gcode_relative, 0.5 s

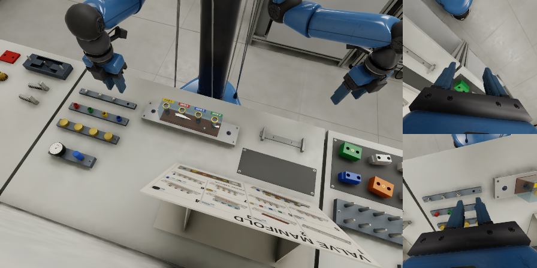R 433 -186 953, 0 1 -100, -1 100 1, 28. L 248 493 967, 0 0 -100, -57 82 0, 64. Base. Camera 783 180 1534, -43 -11 -90, -30 95 3

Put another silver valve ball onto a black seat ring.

T1 G91 G1 X-0.6 Y-32.5 Z-47.5
